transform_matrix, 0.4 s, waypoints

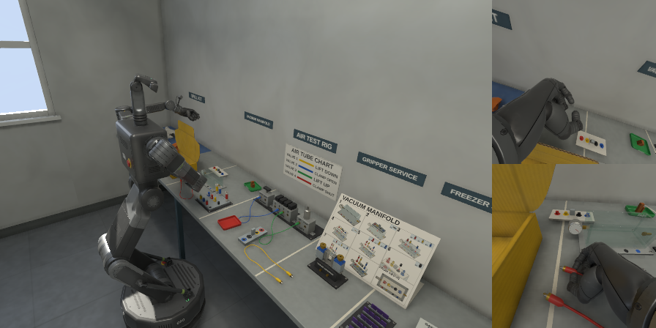R 342 261 -3, 15 51 -85, 96 -29 0, 0, tips 17 36 106, 19 57 108, 7 44 70, -10 40 62, -21 40 56. L 514 446 370, 39 -66 -64, -86 -50 -1, 7, tips 18 -31 107, 18 -63 108, 6 -43 74, -10 -41 66, -21 -39 60. Base. Camera -371 -1340 924, 55 73 -41, 81 -59 3
right matrix: 0.247 0.957 0.154 0.342 0.808 -0.291 0.512 0.261 0.535 -0.001 -0.845 -0.003; gripper: 0.000; thumb: 0.017 0.036 0.106; index: 0.019 0.057 0.108; middle: 0.007 0.044 0.070; ring: -0.010 0.040 0.062; little: -0.021 0.040 0.056
left matrix: 0.317 -0.863 0.393 0.514 -0.551 -0.505 -0.665 0.446 0.772 -0.006 -0.636 0.370; gripper: 0.007; thumb: 0.018 -0.031 0.107; index: 0.018 -0.063 0.108; middle: 0.006 -0.043 0.074; ring: -0.010 -0.041 0.066; little: -0.021 -0.039 0.060
base: 0.000 0.000 0.000

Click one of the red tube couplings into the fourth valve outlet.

right matrix: 0.247 0.957 0.154 0.342 0.808 -0.291 0.512 0.261 0.535 -0.002 -0.845 -0.001; thumb: 0.019 0.048 0.099; index: 0.022 0.044 0.100; middle: 0.007 0.044 0.066; ring: -0.010 0.040 0.059; little: -0.021 0.040 0.053
left matrix: 0.317 -0.863 0.393 0.514 -0.551 -0.505 -0.665 0.446 0.772 -0.006 -0.635 0.370; gripper: 0.008; index: 0.017 -0.063 0.108
